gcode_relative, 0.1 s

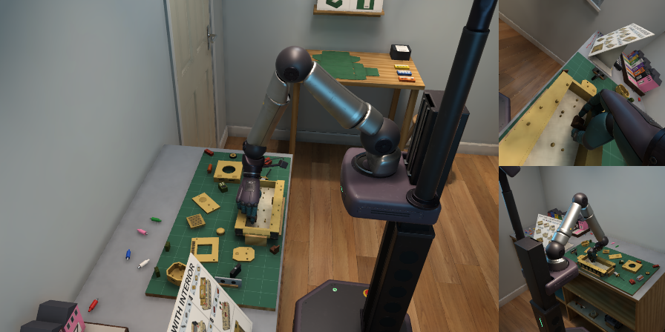R 433 76 55, 0 2 -100, 1 100 2, 16, tips 16 25 124, 16 67 126, 6 45 64, -10 43 56, -22 41 51. Base. Camera 291 1112 1010, 12 -81 -58, -99 -15 0

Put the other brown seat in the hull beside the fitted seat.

G91 G1 X0.0 Y0.0 Z0.0 A0.0 B0.0 C0.0 S15.8
M100 (thumb) -0.5 1.4 0.2
M100 (index) -0.9 -1.1 0.7
M100 (middle) 0.0 -0.2 2.1
